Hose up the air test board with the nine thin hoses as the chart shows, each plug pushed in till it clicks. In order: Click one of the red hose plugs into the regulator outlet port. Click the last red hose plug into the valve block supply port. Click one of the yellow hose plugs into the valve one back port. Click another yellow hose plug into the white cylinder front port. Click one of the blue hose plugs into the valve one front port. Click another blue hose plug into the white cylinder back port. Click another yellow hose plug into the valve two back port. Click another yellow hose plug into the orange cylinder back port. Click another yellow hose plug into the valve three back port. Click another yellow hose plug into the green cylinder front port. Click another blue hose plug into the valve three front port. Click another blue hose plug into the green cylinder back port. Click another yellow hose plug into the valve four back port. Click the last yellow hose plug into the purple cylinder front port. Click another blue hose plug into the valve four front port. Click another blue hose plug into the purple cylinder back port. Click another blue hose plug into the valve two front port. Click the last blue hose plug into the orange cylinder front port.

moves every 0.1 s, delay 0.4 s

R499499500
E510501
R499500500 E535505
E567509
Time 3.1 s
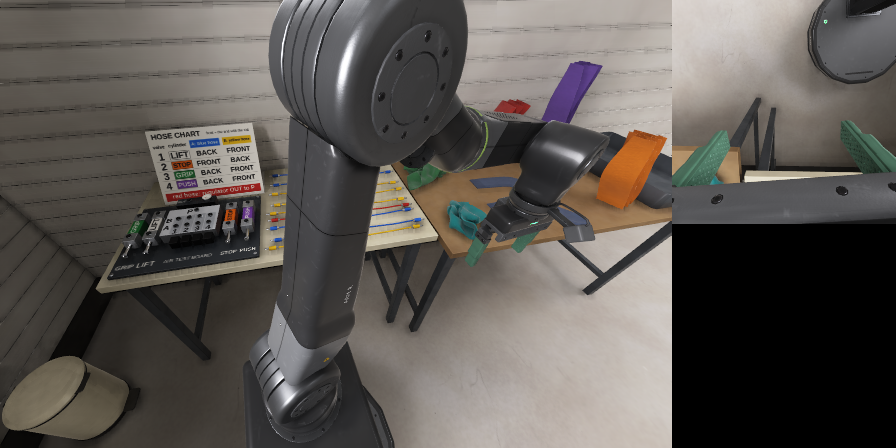C544 R583601329500600500404500471110e503508295 E482544

E592512
E599512
E584510
E554507
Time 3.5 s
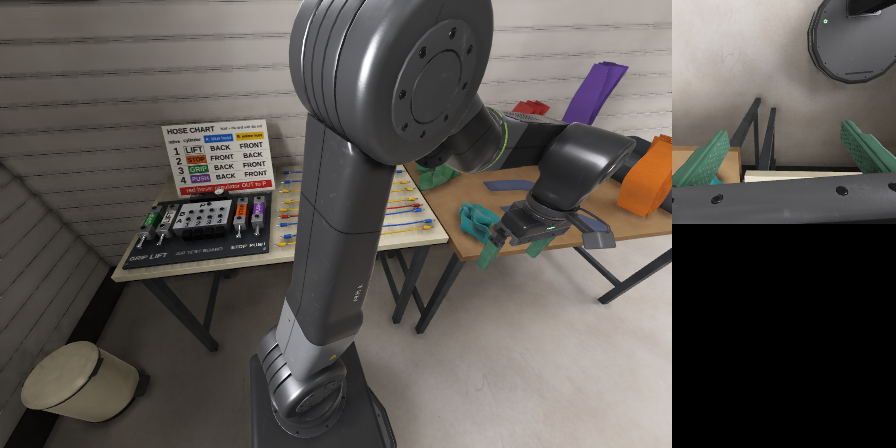C545 R595601318500600500401500483110e512507295 E490545

hold
hold
hold
hold
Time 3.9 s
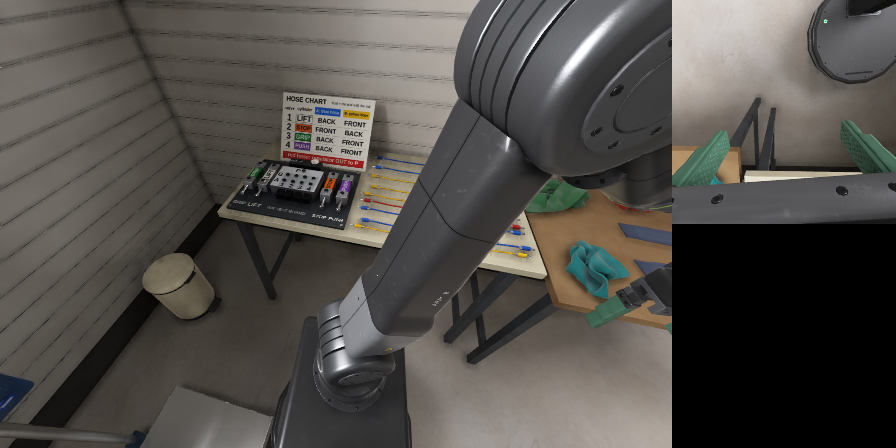C548 R622600277500600500402500520110e536506286 E511548

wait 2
B501500500
B507501498
B519503494
B533504491
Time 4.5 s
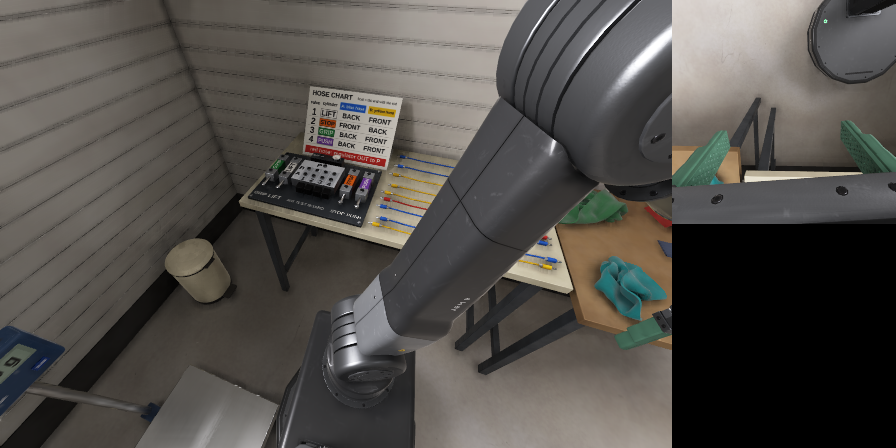C548 R624600273500600500403500524110e538506284 E513548

B545505488
B553506485
B557507484
B559508484
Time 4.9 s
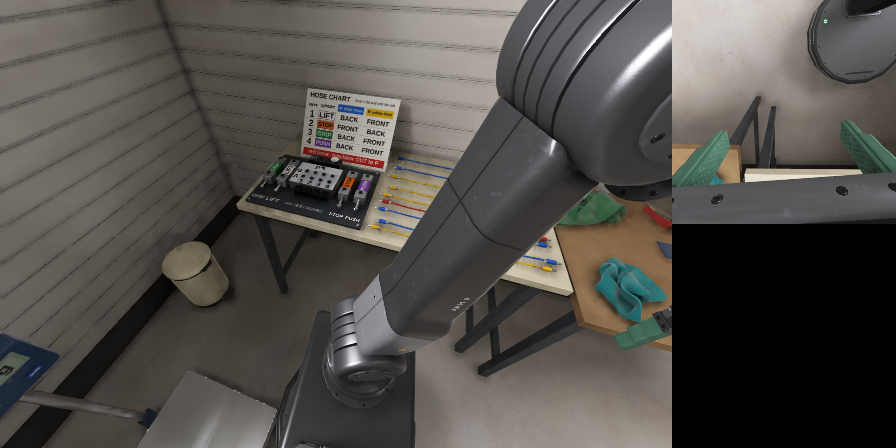C548 R624599273500600500403500524110e539506286 E513548

B557507484
B551506485
B542505488
B531504491
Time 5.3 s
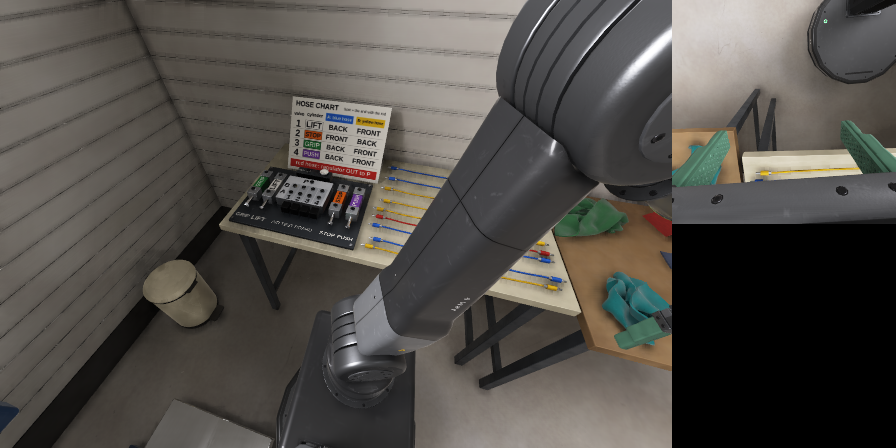C548 R624600273500600500403500524110e538506284 E513548

B518502495
hold
hold
hold
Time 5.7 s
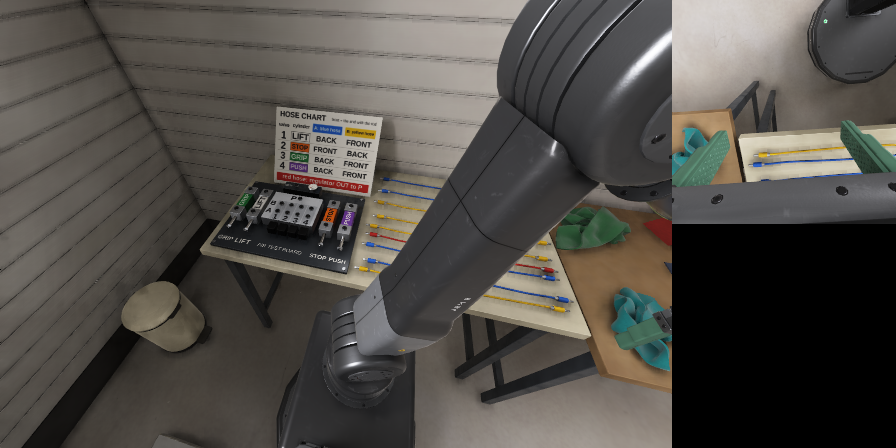C548 R624600272500600500403500524110e538506283 E513548

hold
hold
hold
hold
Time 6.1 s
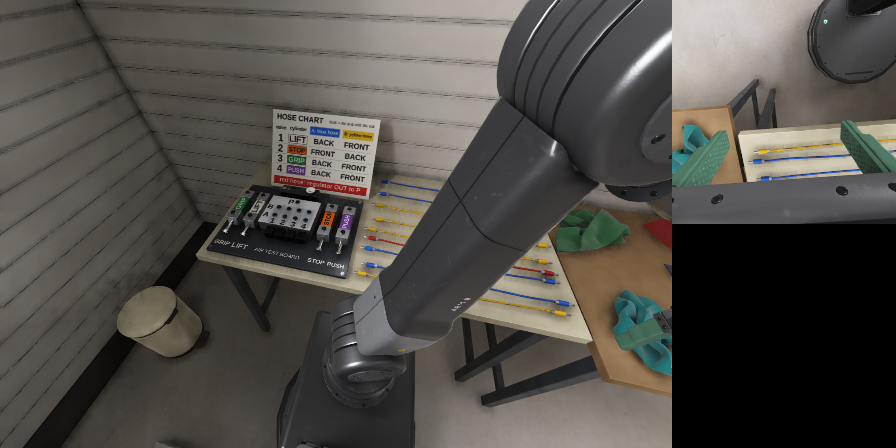C548 R624600273500600500403500524110e539506285 E513548

R494500507499503502460
R487500515497506504460
R479500524495509507460
R473500532494512509500
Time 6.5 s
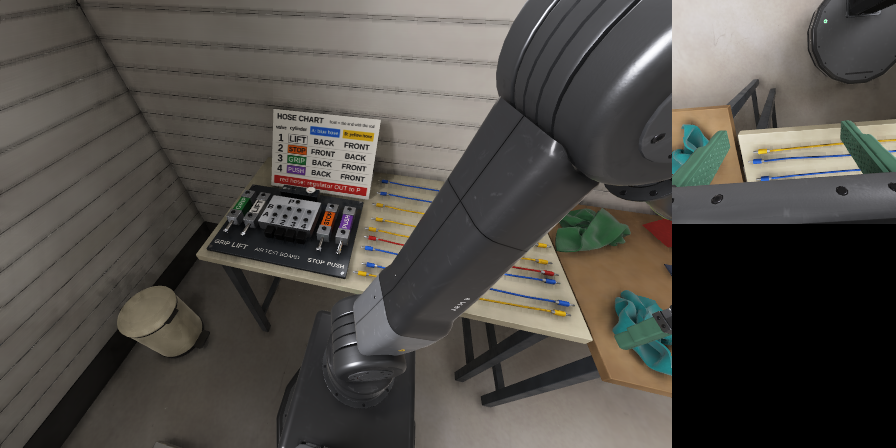C548 R624600273500600500403500524110e538506284 E513548

R470501536494513510500
R468501537494514511460
R468500537494514511460
R469500537494514511475
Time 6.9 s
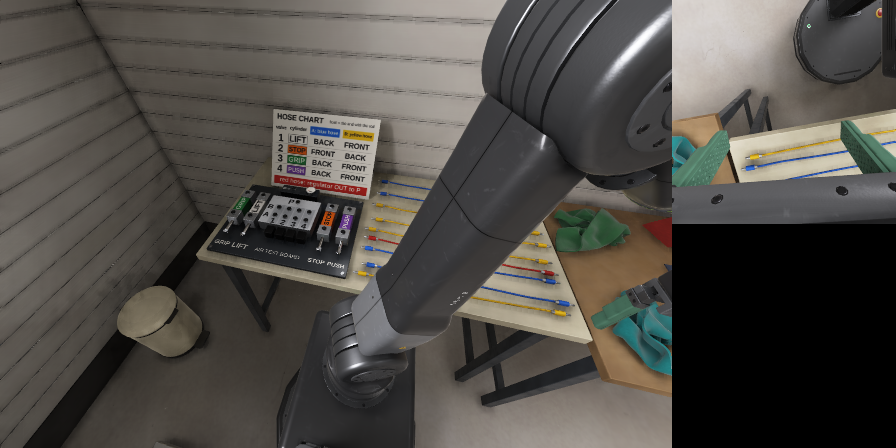C548 R616600283490599494407492537091e536506287 E513548

R468500537494514511500
R468500537494514511500
R468500538494514511500
R469500538495515511500
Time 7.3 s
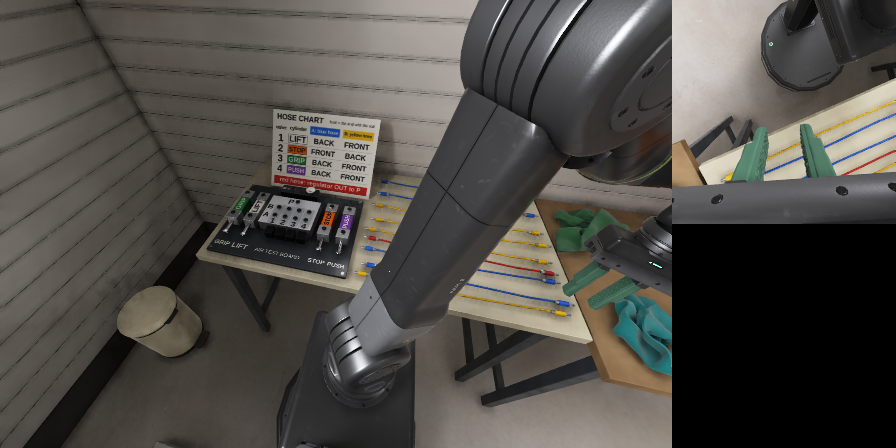C548 R602600299472595488419483557027e535506292 E513548

R469499538495515511500
R469499538494514511500
R469499539494514511500
R469499540494515512500
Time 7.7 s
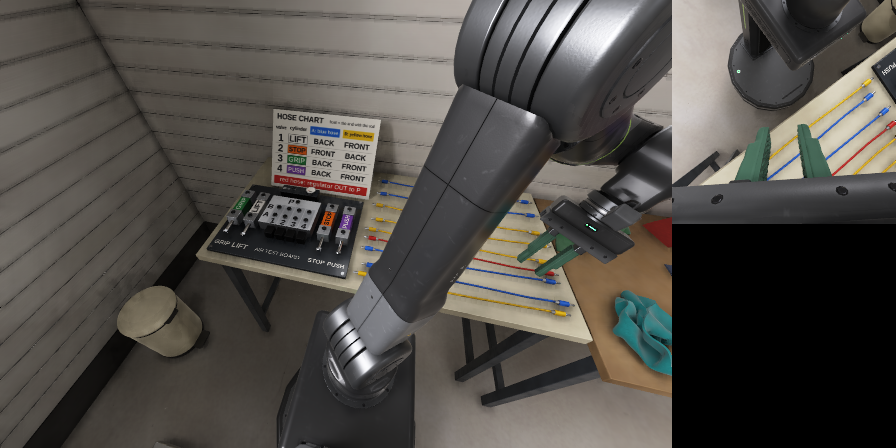C548 R589600315455588487437478574027e537507297 E513548

R469499539494515512500
R470499539495515511500
R469499539495515511500
R469499540494514511500
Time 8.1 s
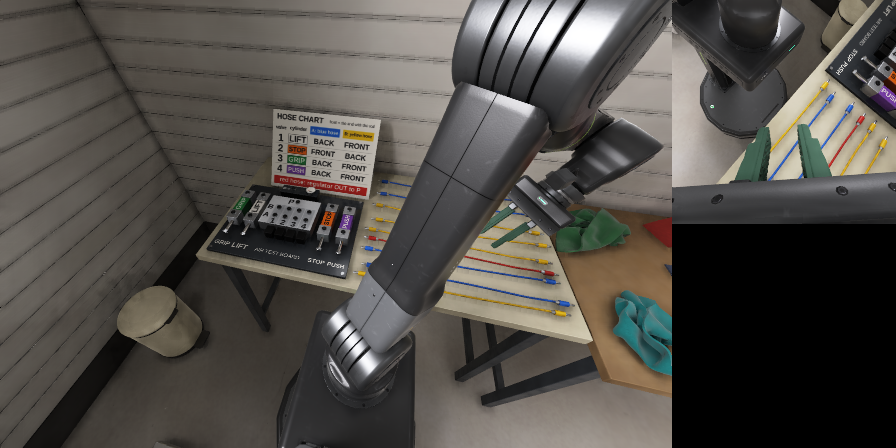C548 R576600333438578491458478588027e539508303 E513548

R470499540494514511500
R471499540495515511500
R471499540495515511500
R471498540494515511500
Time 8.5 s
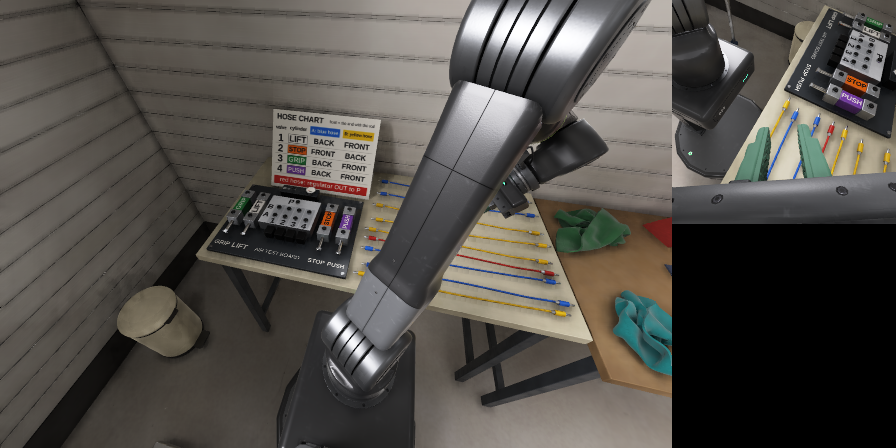C548 R562600350425566498482482597027e540510309 E513548

R472498539494515510500
R474498537495514510500
R479499530496511508500
R486499520498508505500
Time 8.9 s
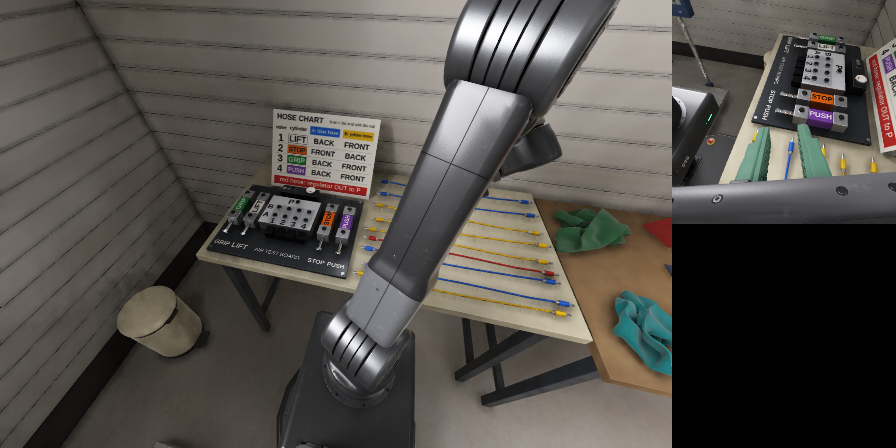C548 R550600368416554509505491599027e540512314 E513548

R493499510499505503500
R498499502500502501500
hold
hold
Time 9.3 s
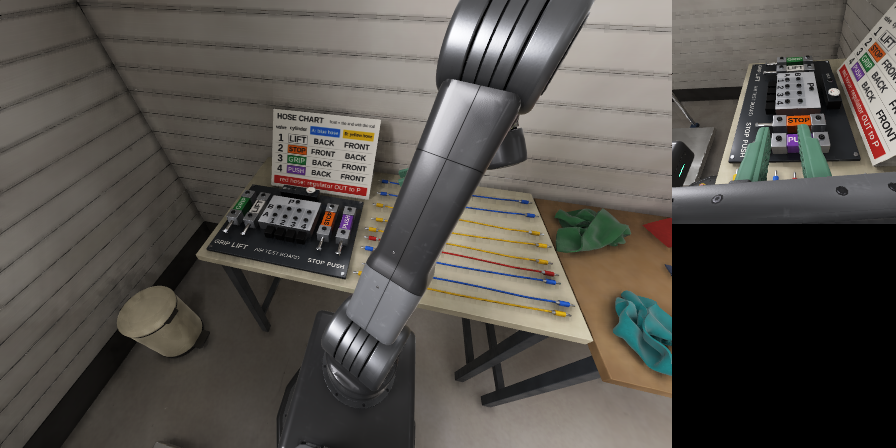C548 R541600381413545520522500598027e540513318 E513548

hold
hold
R499499499
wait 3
R499502499
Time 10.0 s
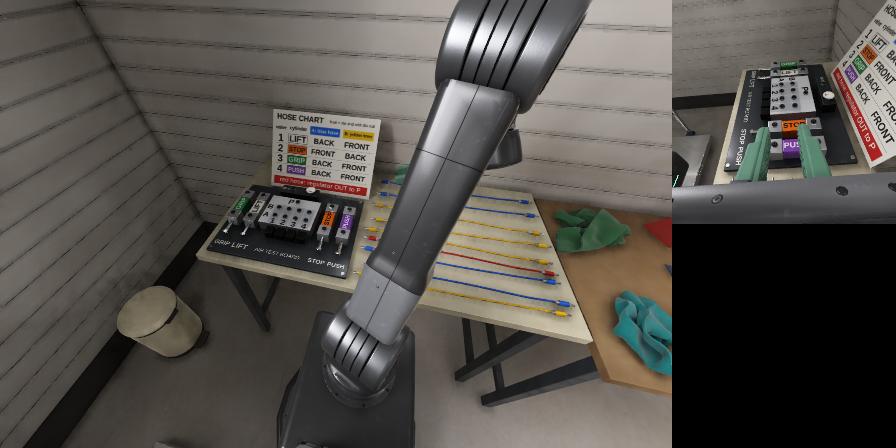C548 R540599381413544521523500597027e540513318 E513548

R499508499e500508500
R499514499e499515499
R499518499e499519499
R499521499e501521501
R499525499e502522502
R499524499e501522502
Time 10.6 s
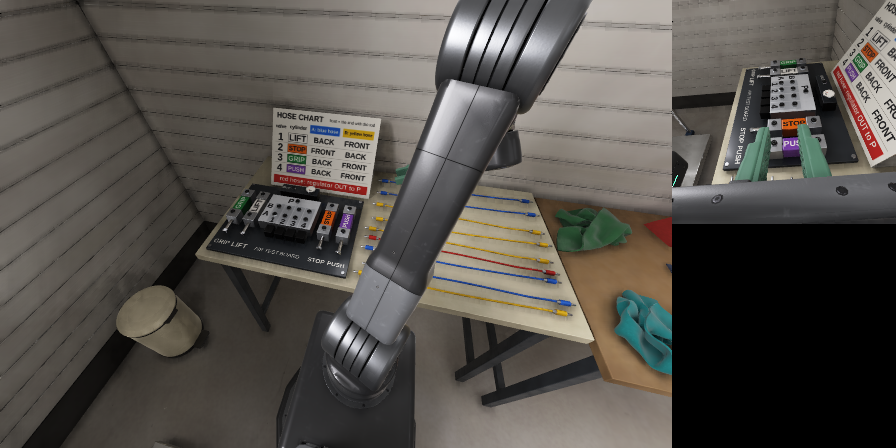C548 R540600381413544521523500597027e540513318 E513548

R499521499e500521500
R499519499e500520500
R499518499e500519499
R499518499e500520500
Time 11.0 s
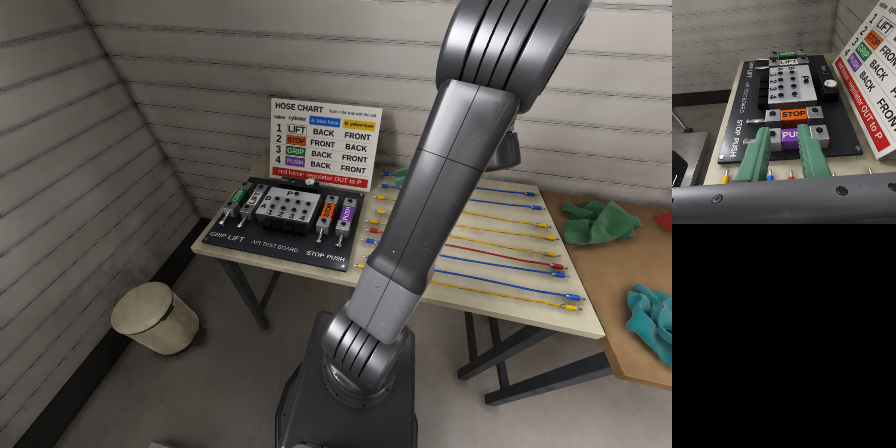C548 R540601381413544521523500597027e541513319 E513548

R499519500e500520500
R499519500e500520500
R499519499e500520500
R500519499e500520499
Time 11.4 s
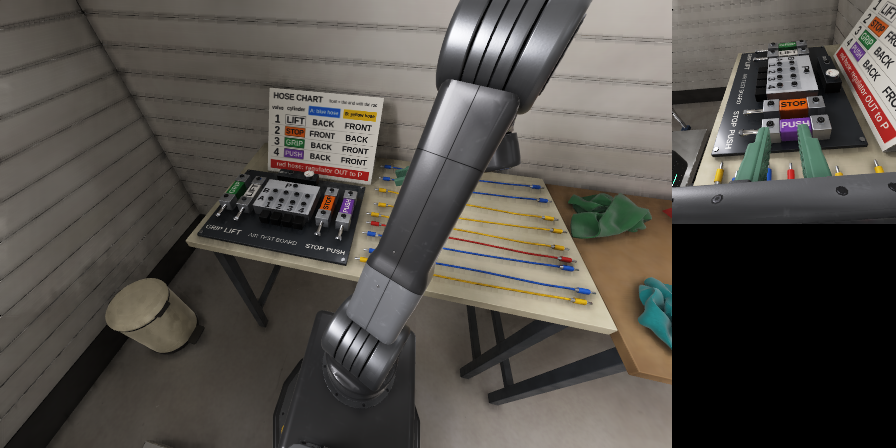C548 R540601381413544521523500597027e541512319 E513548

R500520499e500521500
R499520499e500521500
R499519499e500520500
R499519499e500519500
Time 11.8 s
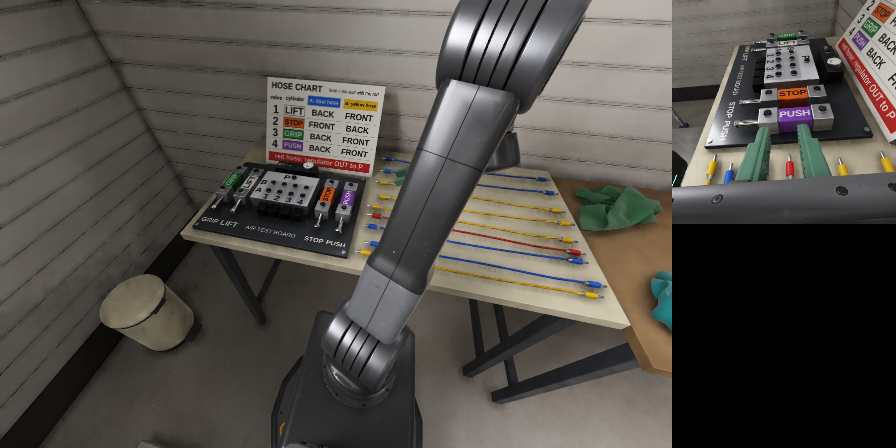C548 R540601381413544521523500597027e540512319 E513548

R499518499e500519500
R499516500e499519499
R499512500e498518497
R499507499e498511498
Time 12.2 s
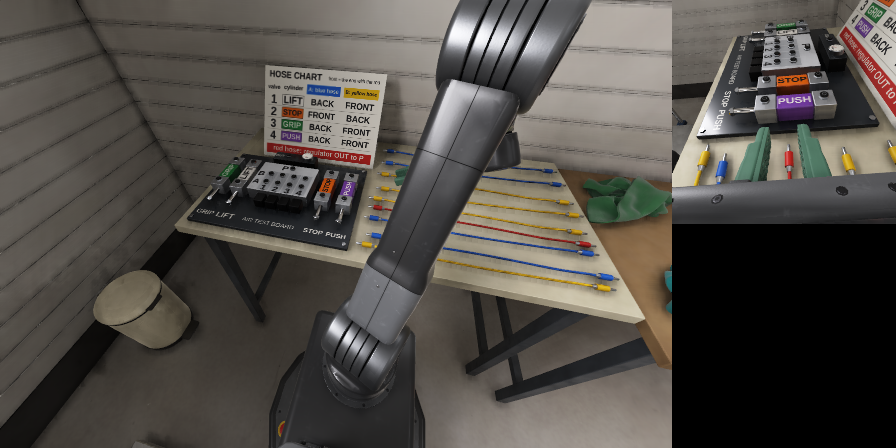C548 R540601381413544521523500597027e541513319 E513548

hold
hold
hold
hold
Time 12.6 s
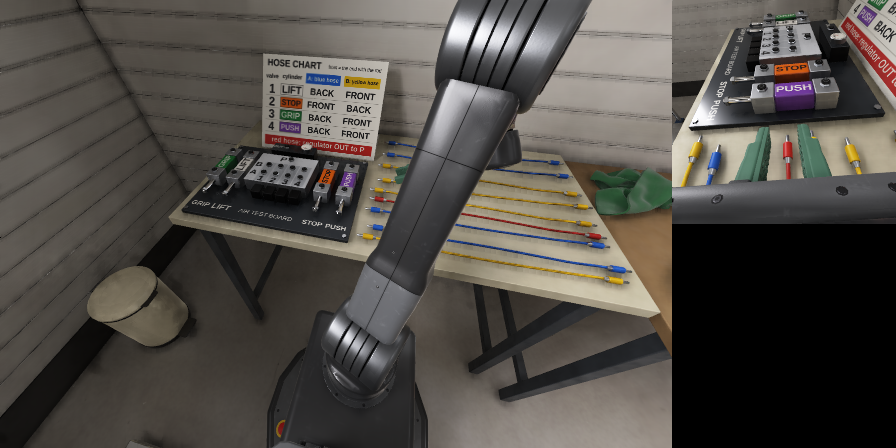C548 R540599381413544521523500597027e540512318 E513548

hold
R496509500499500497500
R492518502499500493500
R488524503498500490500
R487528503497501488500
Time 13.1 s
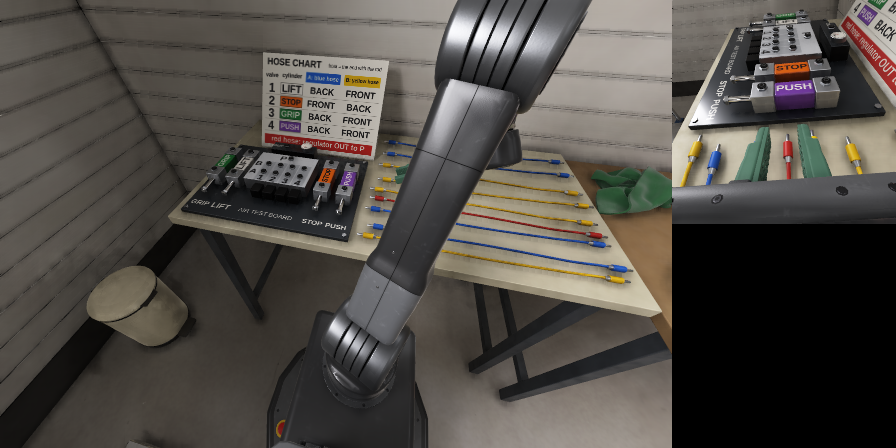C548 R540599381413544521523500597027e540513318 E513548

R487529502497501488500
R489526502498500490500
R492520502499500494500
R494514501
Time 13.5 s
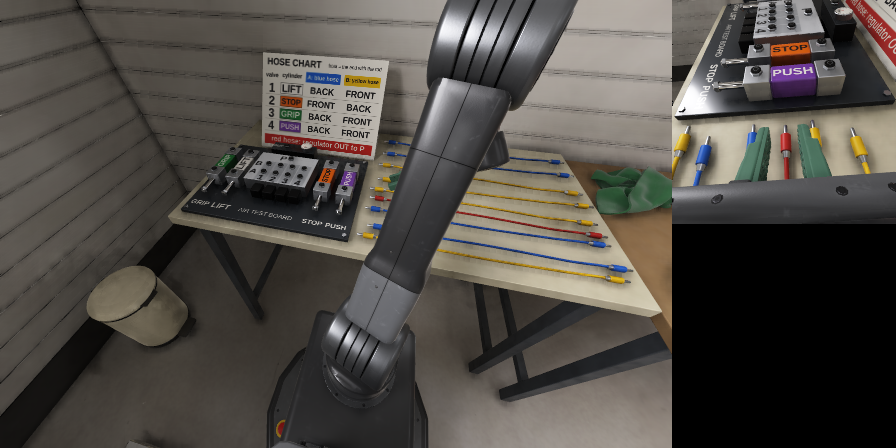C548 R536610383420556520524500597027e537513320 E513548

R496509500500500499500
R497507500
hold
hold
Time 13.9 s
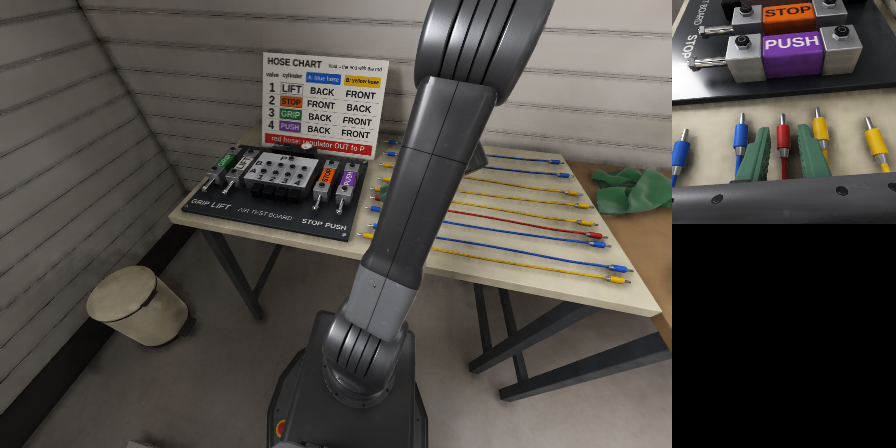C548 R532619384425564518524500597027e535513322 E513548

R500499499500500500474
hold
hold
hold
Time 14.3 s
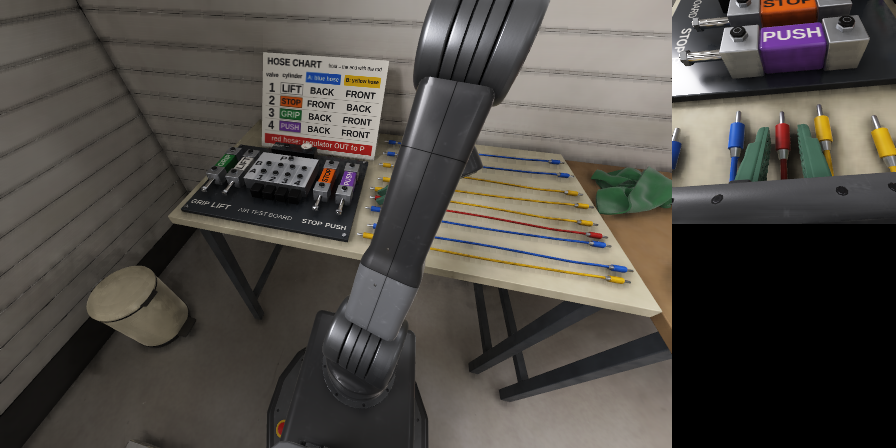C548 R531621384426564518524500597027e535514323 E513548

hold
hold
hold
hold
R499494499
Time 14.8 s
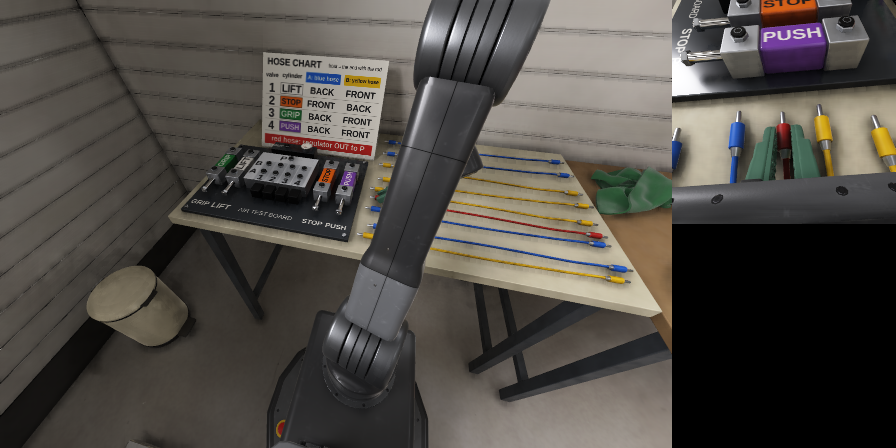C548 R531621384425564518524500597014e535514323 E513548

R498487498500500498500
R494477495500499495500
R489469491500497492500
R480467486499495488500
R471469482499495485500
R464473481500495484500
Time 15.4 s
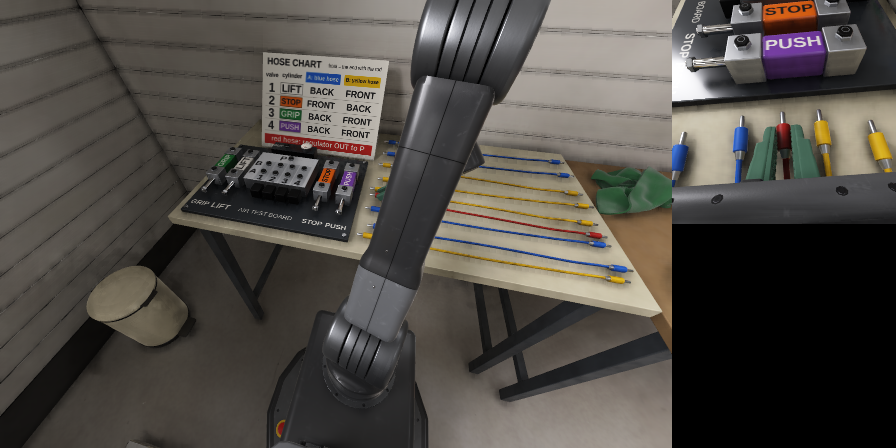C548 R530615383428567518523500597014e531511318 E513548

R461478482500494484500
R458483484500494484500
R456487486500494484500
R455490489501494484500
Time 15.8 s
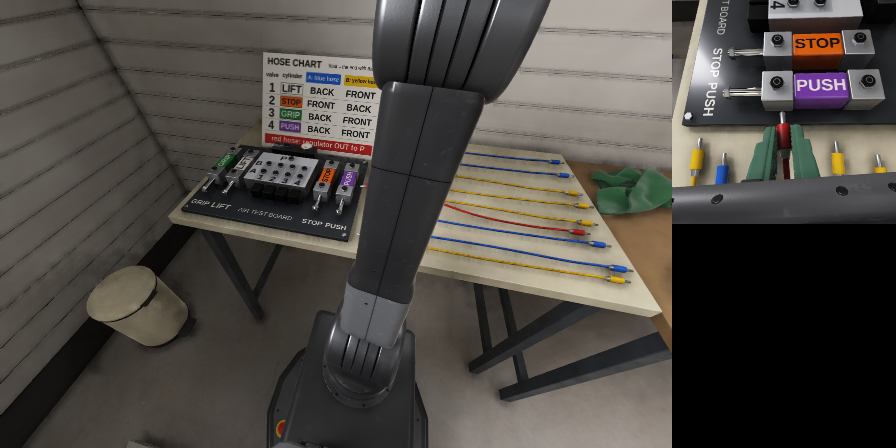C548 R521603377440579513517497599014e520505304 E513548

R454492492501494484500
R453495496501494484500
R452497500502493484500
R453498506502493484500
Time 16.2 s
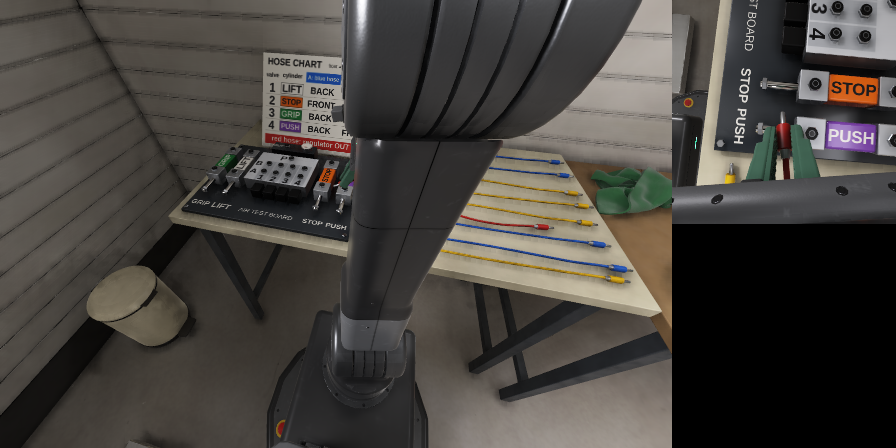C548 R499596370464593508505494600014e513503281 E513548

R454497512502493485500
R457498518501493485500
R460498524502492485500
R465498532503492485500
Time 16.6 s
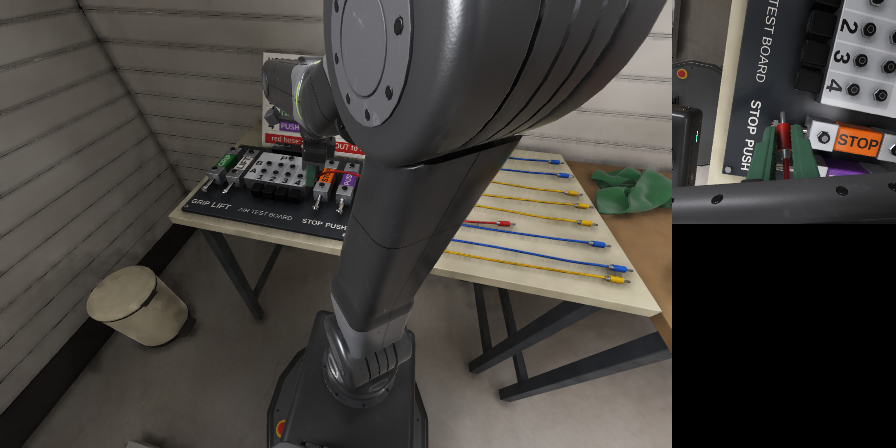C548 R478594371489599508493491599014e512503284 E513548

R471497538503492485500
R479497544503491485500
R486496548503490485500
R492496551503490485500
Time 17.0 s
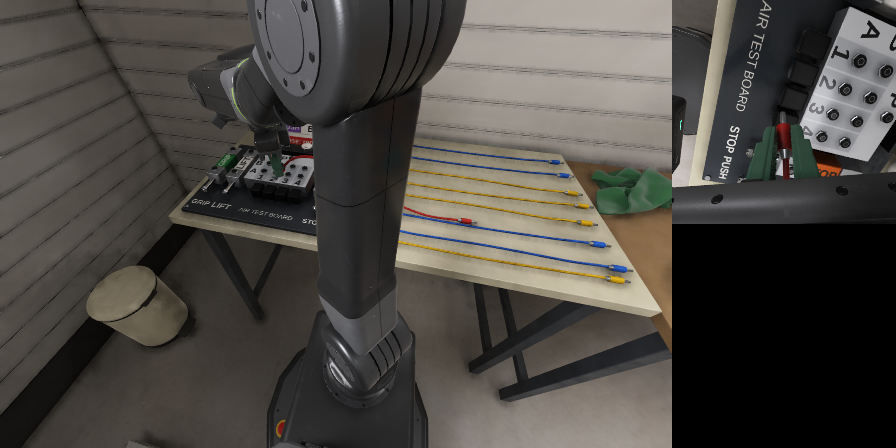C548 R462593379509599510481492598014e502504296 E513548

R498497552504490486500
R504498553505490486500
R509499553506489486500
R512503551506489487500
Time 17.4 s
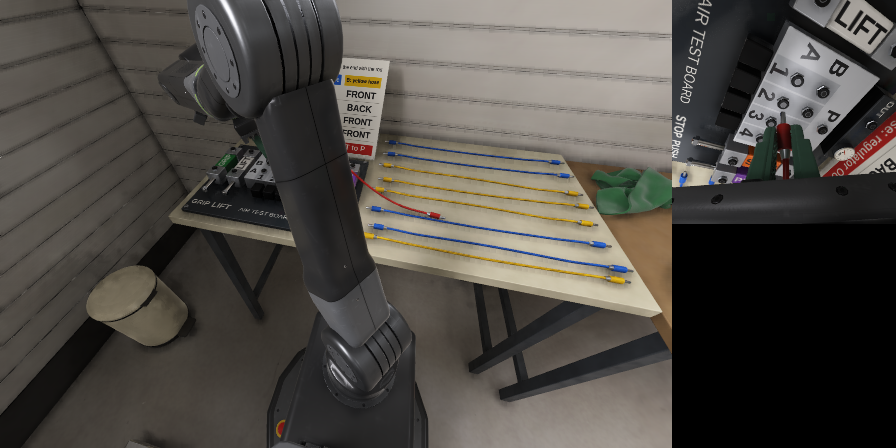C548 R453591403532593517464495593014e482513317 E513548

R514507546506490488500
R512513534505492491500
R508517520503494494500
R505514508
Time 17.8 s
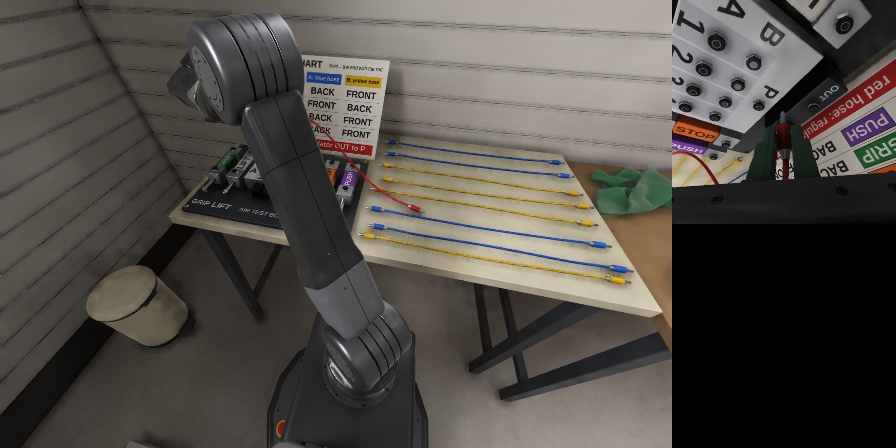C548 R456592426547583529449498586014e474523331 E513548

R502509501
R501503499
hold
hold
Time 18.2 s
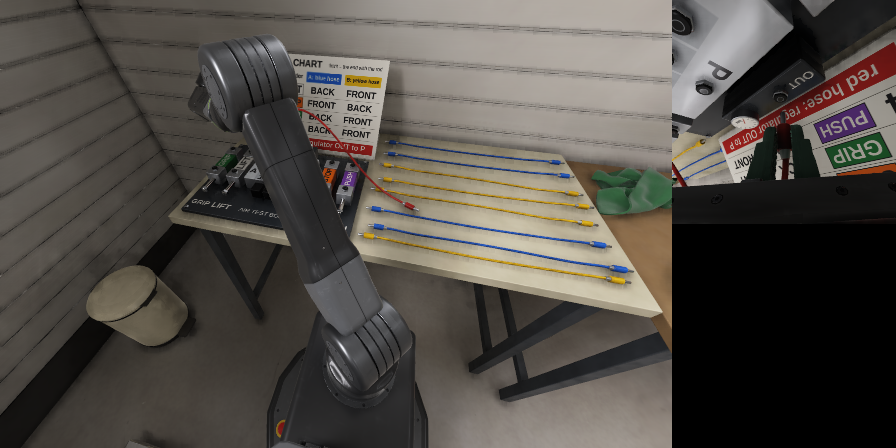C548 R460599437552577537442500581014e471528338 E513548

hold
hold
hold
R502499498
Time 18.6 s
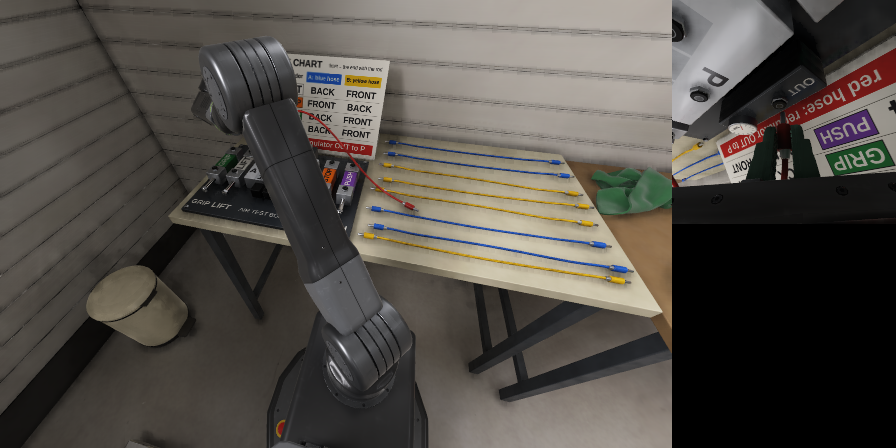C548 R460600437552577537442500581014e471528338 E513548

hold
hold
hold
hold
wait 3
